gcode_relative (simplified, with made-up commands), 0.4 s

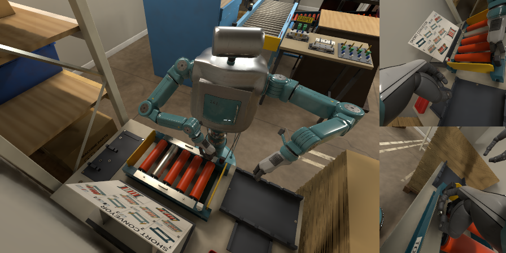R 362 -6 73, 1 1 -100, 34 94 1, 0, tips 9 36 106, 27 56 108, 6 45 71. L 479 241 247, 0 -1 -100, -71 70 -1, 20, tips 15 -29 125, 21 -64 125, 4 -64 125. Base. Camera 897 58 941, -62 -20 -76, -31 95 1

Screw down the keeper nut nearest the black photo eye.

T1 G91 G1 X-0.1 Y0.1 Z-0.5
T1 M100 (thumb) 3.0 -2.0 -0.1
T1 M100 (index) -1.5 0.7 0.4
